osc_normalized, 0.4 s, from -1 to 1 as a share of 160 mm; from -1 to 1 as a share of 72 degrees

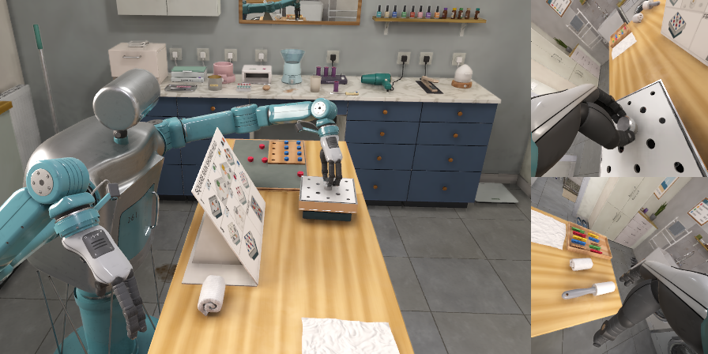R 466 -553 1072, 0 0 -100, 87 -50 0, 96, tips 15 -12 123, 21 106 124, 4 106 125. L 695 272 937, 0 1 -100, -53 85 0, 28, tips 17 -23 124, 21 -66 126, 4 -65 125. Base. Camera 836 -1047 1588, -23 87 -44, 97 26 1

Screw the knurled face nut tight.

[0.000, 0.000, 0.000, 0.000, 0.000, 0.000, -1.00, 0.000, 0.000, 0.000, 0.000, 0.000, 0.000, 0.000, 0.000, 0.000, -0.003, 0.000, -0.004, -0.002, 0.004, 0.555, 0.23, -0.002, 0.021, 0.002, 0.001, -0.042, 0.003, 0.000, -0.042, 0.001, 0.000, 0.000, 0.000]
